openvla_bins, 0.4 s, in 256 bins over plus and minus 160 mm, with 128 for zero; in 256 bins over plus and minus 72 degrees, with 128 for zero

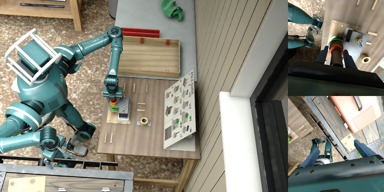R -397 276 1541, -4 54 84, -39 77 -51, 110. L -186 30 2038, -3 55 83, 100 6 0, 47. Base. Camera 1871, 4 -54 -84

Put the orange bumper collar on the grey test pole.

128 128 128 128 128 128 255 128 128 128 128 128 128 133 128 128 128
